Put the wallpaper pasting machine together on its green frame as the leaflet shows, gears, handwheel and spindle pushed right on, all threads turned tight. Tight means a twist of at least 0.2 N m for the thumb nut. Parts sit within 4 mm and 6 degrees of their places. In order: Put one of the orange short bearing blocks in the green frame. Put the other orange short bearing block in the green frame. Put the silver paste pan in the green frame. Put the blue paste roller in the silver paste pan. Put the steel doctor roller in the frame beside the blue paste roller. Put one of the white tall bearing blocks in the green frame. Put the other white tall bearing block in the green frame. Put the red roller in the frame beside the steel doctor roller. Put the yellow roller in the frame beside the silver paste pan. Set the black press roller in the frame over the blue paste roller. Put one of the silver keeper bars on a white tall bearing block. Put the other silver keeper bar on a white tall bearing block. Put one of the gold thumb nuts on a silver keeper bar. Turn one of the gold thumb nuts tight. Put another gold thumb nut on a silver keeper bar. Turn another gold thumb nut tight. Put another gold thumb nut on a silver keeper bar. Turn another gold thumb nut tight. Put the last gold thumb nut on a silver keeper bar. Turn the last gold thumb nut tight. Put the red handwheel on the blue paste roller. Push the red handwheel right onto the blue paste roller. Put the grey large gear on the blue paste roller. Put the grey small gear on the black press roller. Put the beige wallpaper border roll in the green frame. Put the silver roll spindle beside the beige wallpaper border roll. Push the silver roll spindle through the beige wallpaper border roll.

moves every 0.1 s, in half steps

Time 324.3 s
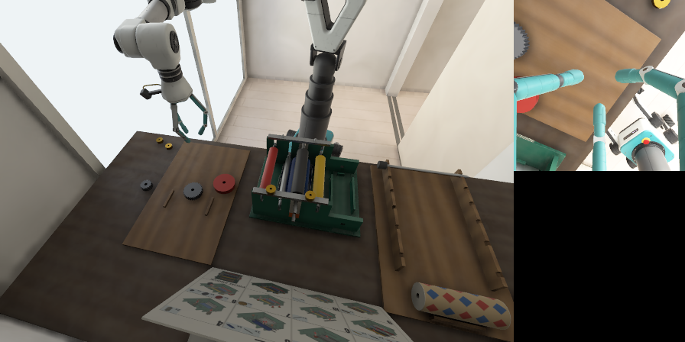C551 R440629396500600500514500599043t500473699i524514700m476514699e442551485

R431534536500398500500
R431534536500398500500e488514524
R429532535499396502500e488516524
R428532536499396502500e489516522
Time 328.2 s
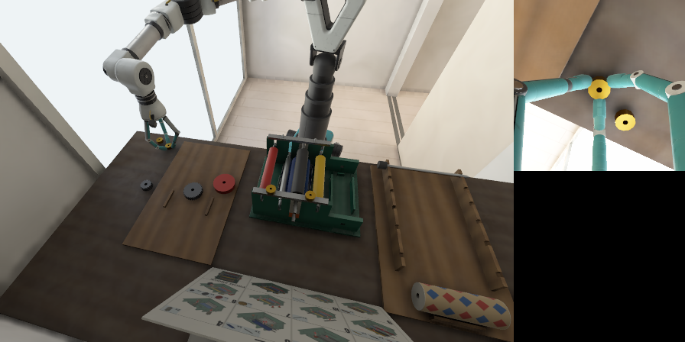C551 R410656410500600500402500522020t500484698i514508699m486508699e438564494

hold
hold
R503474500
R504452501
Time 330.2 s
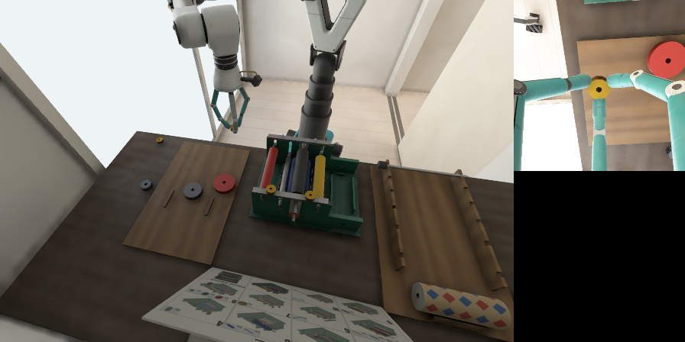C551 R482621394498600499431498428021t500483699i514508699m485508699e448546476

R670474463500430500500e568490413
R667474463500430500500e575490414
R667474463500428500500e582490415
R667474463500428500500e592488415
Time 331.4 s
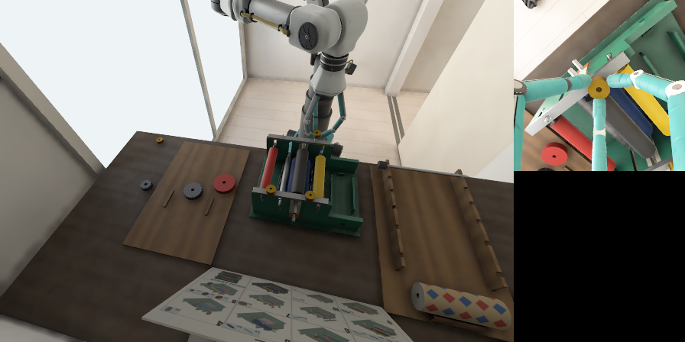C551 R542618380499600499513499401021t500483699i514508699m486508699e481545445

hold
hold
R502498501500500500500
hold
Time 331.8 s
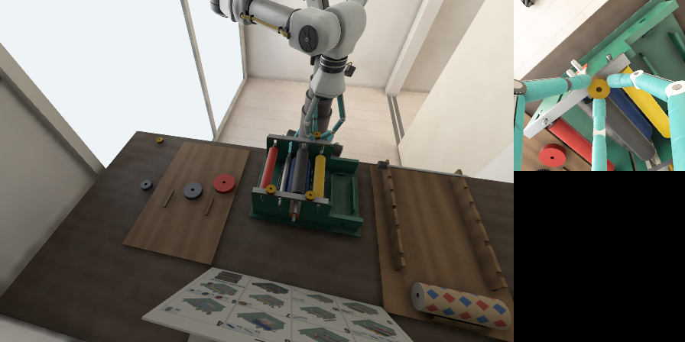C551 R542619380499600497514498401021t500483699i514508699m486508699e481545446

hold
R502500501
R500502500
R500504500
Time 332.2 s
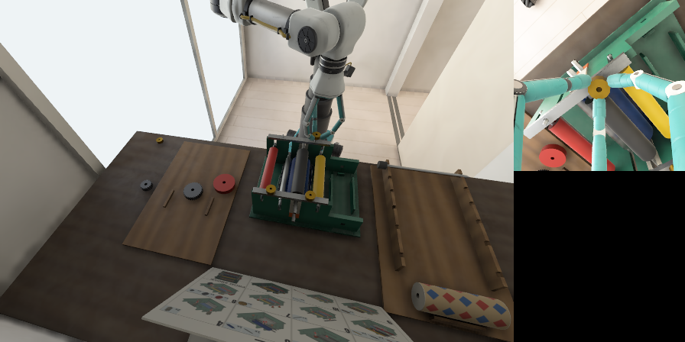C551 R542619380499600498514498401021t500483699i514508699m486508699e481546446

R503504500
R503506500
R504506501
R502508501
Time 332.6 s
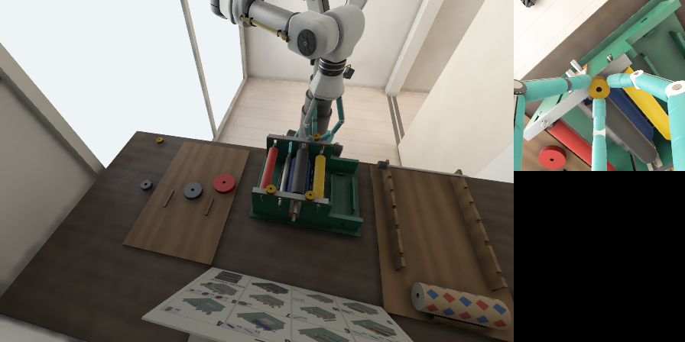C551 R542621380499600498514498401021t500483699i514508699m486508698e481546446

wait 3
R503498500
hold
hold
R502498501498516499500
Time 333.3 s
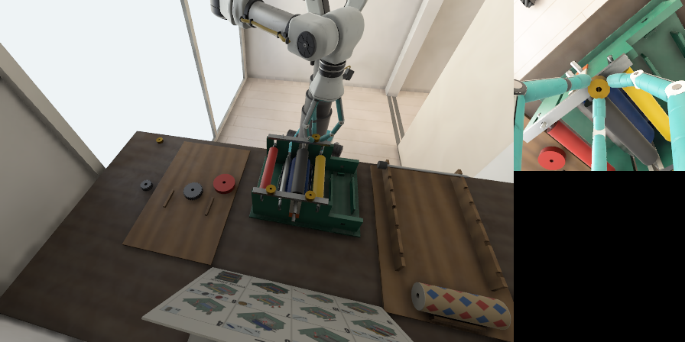C551 R541621380499600498513498401021t500483699i514508699m486508698e481547446

R502498501498538499500i487493495m513493495
R502498501500576497500
R503498500500610497500
R503498500500632497500
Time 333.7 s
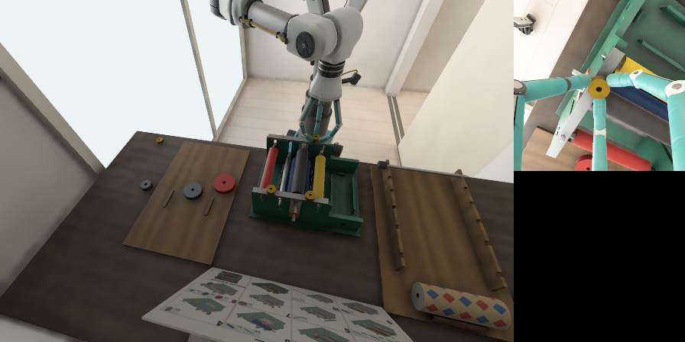C551 R541621380500600498471498404021t500483699i514507699m486509698e480547446

R504498501500642497500
R504498501500646497500
R504498501498648496500t500509497i485494494m513491494
R504498501497648497500t500508498i486495495m512491495e500490500
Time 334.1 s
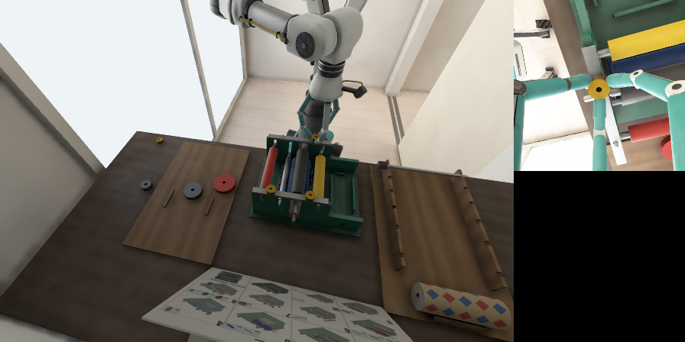C551 R541622380500600498411499455021t500483698i514508699m486508698e480546446

R504498501498648499500t500510497i484493494m515490494
R504498501500648497500t500509498i486493495m514491495
R503498500500648497500t500508498i487493495m513492495
R503498500498648496500t500508498i486493495m514491495
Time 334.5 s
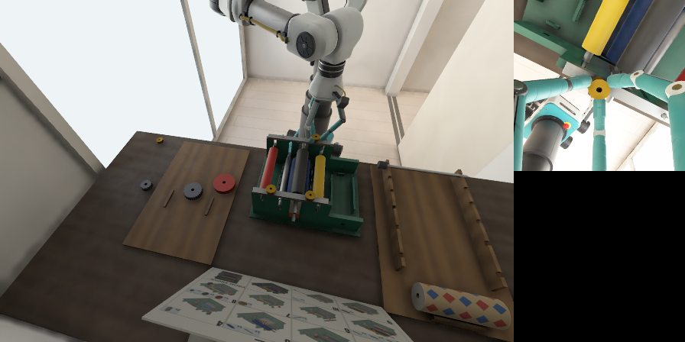C551 R541622380500600498406500535021t500483699i514508699m485508698e481545446

R503498500498648496500t500510497i484491494m516489493
R503498500498648496500t500512496i482490493m518488492
R503498500500648497500t500513496i481490492m519488492
R503498500500648497500e503490500
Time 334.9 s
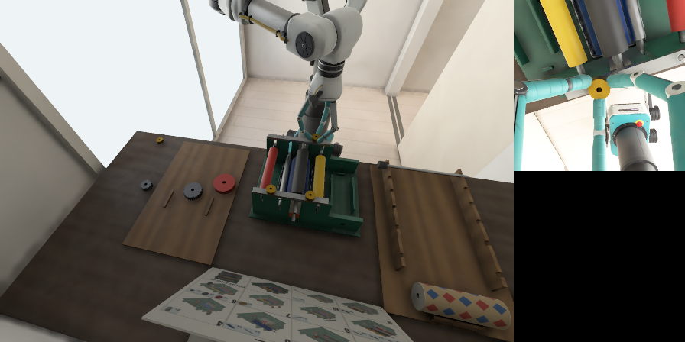C551 R541622380500600498463502593020t500484699i514508699m486508698e480544446

R503498500500648497500
R503498500500648497500
R503498500500648497500
R503498500500648497500
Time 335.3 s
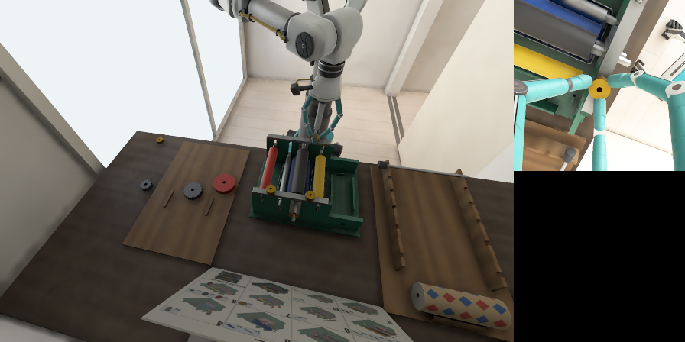C551 R541622380500600498543502590020t500484699i514508699m486509698e481542446

R503498500498648499500
R503498500498648499500
R503498500500648497500e504482501
R503498500498648496500
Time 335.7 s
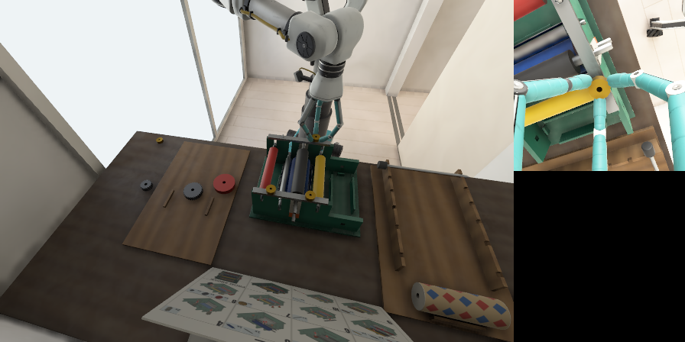C551 R542622380500600498595501530020t500484699i514508699m486508698e481540446

R503498500498648496500
R503498500498648496500
R503498500500640497500
R503498500500602497500
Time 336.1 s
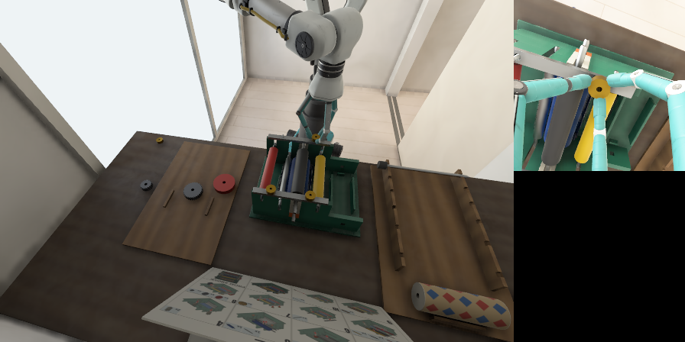C551 R542622380500600498588499452020t500484699i514508699m486508698e482537446

hold
hold
hold
hold
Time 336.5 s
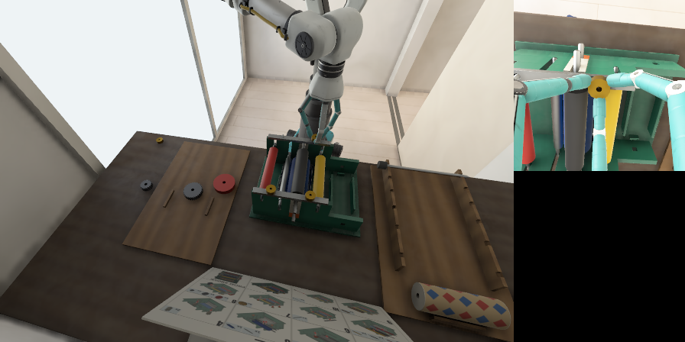C551 R542622380500600498579499439020t500483699i514508699m486508698e482536446

hold
R503500500503498500500t500507498i489496497m509494497
R503502500504494501500t500499500i500500501m500500501
R503502500504474501500i501500500m499500500
R502502501503450500500t500499500i501501500m499501500
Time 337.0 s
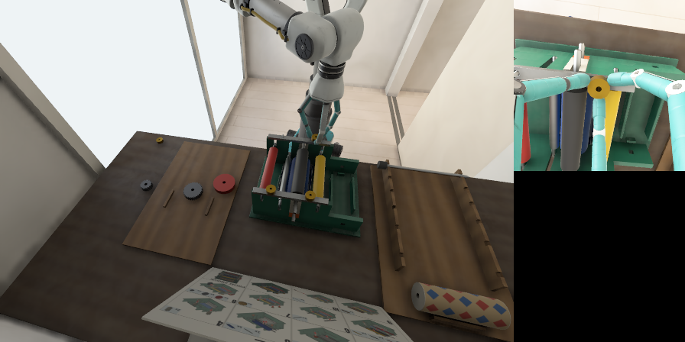C551 R542622380500600499581500442023t500481699i516508700m485509699e483537446

R502500501502414501500t500499500i501501499m499501499
R502500501500382500500t500498500i502501500m498502500
R503498503500360500500t500497500i503501500m497502500
R503498503500350500500i503501500m498501500
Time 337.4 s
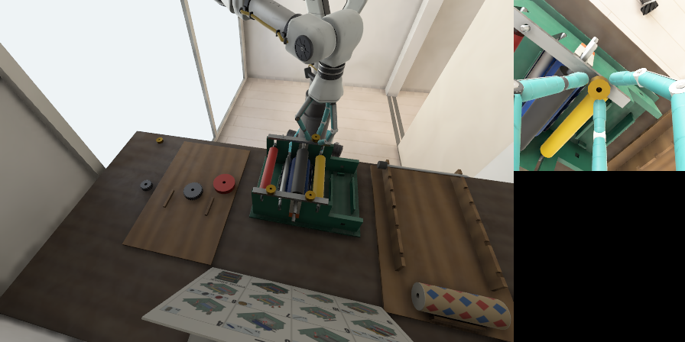C551 R542622380500600500600500505030t500478699i518510699m482511699e482539446

R502498501500348500500t500498500m498501500
R503498500500346500500i501501500
R503500500500346500500m498501501
R503498500500346500500
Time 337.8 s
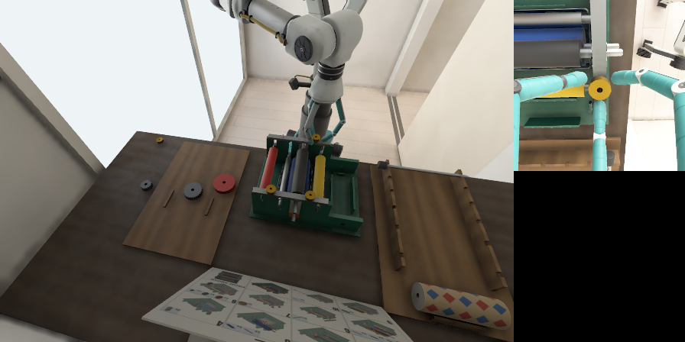C551 R542622380500600500561499579033t500477699i520511699m480512699e482542445

R503498503499346502500t500499500i501501500
R503498503499346502500
R503498503500346500500
R503498500500346500500
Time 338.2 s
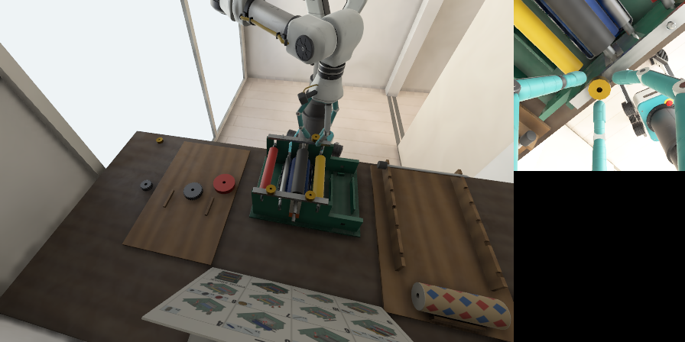C551 R542622380500600500480500598035t500476699i521512699m480512699e482544445

R503498500500346500500
R503498500500346500500
R502498501500346500500
R503498503500346500500
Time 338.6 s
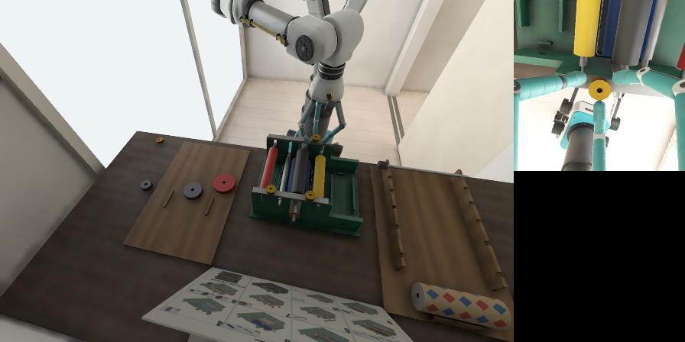C551 R542622380500600500418500558035t500476699i521512699m480512699e481545445

R502498501500346500500
R503498503500346500500
R503498500500346500500
R504498501500346500500
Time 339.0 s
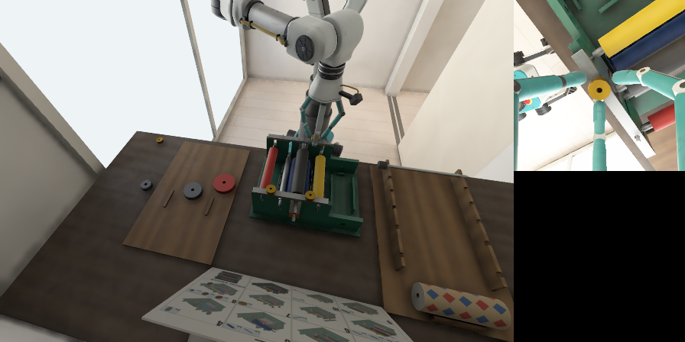C551 R541622380500600500403500476035t500476699i521512699m480512699e481547445

R503498500500346500500
R502498501500346500500
R502498501500346500500
R502498501500346500500
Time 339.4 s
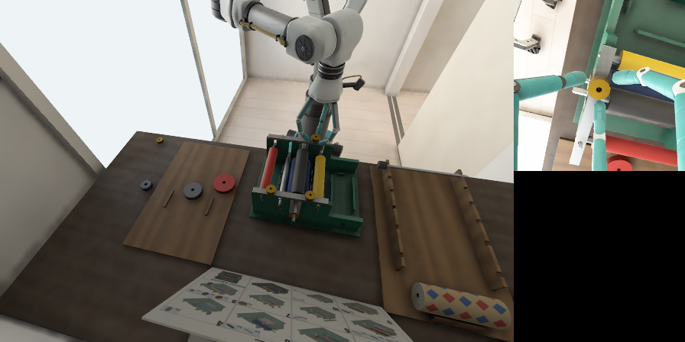C551 R541622380500600500465500406035t500476699i521512699m480512699e481548445

R504498501500346500500
R504498501500354500500
R504500501500394500500
hold
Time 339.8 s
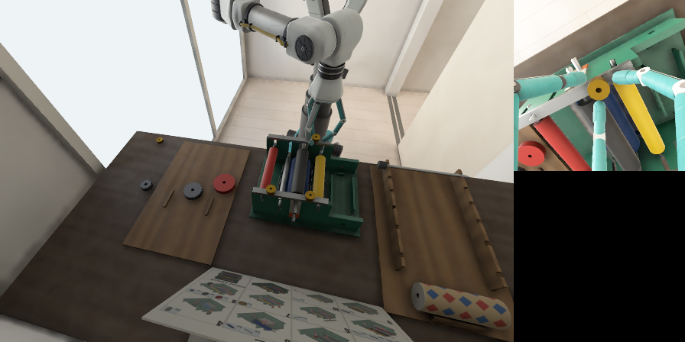C551 R542622380500600500532500405035t500476699i521512699m480512699e481549445

R502498501
hold
hold
hold
Rt500504500i496498500m504497500
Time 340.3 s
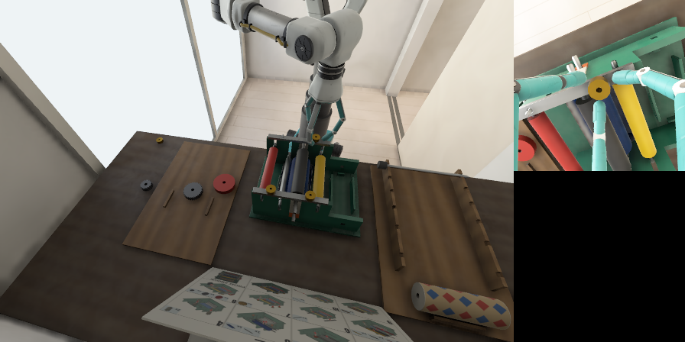C551 R541622380500600500541500409035t500476699i521512699m480512699e481549445

R503498500500506500500
R503498500500524500500t500504500m504498500e501494498
R504498501500546500500t500504500i497498500m504498500
R503498503502580501500t500504500i497498500
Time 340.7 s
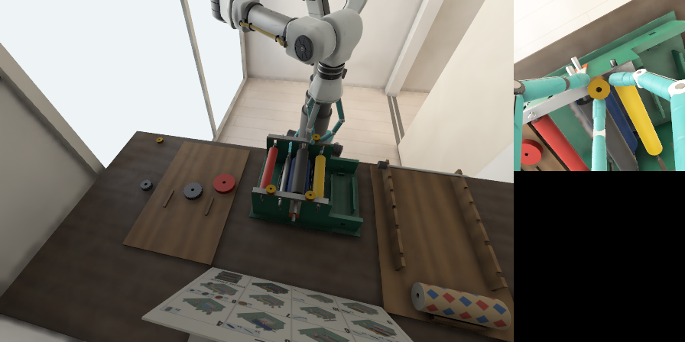C551 R541622380500600500535500406026t500481699i517510699m484509699e481548445

R503498503500610500500t500502500m503498499
R504498501500630500500t500506498i491495497m510493496
R503500500500640500500t500511496i484492494m516489493
R504498501500642500500t500513495i483491493m517488493
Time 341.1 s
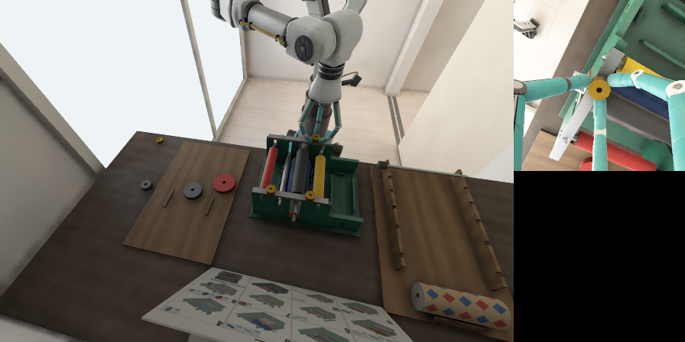C551 R541622380500600500477500403022t500483699i515508699m486509699e481548445

R504498501500644500500t500509497i487493495m513490495
R504498501500644500500t500509497i487493495m514490494
R502498501500644500500i488494496m513491495
R502498501500644500500i487493495m514490494
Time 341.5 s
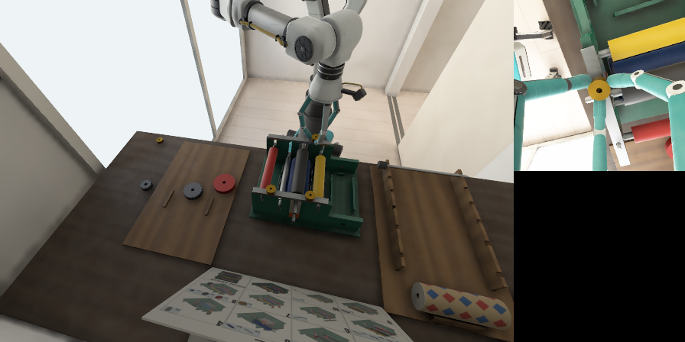C551 R541622380500600500409500458021t500483698i514509699m486509699e481547445

R504498501500644500500t500511496i485492494m516489493
R504498501500644500500t500509497i487493495m514490494e504488498
R504498501502644501500i488494496m513491495
R503498500502644501500t500510497i486492495m515489494
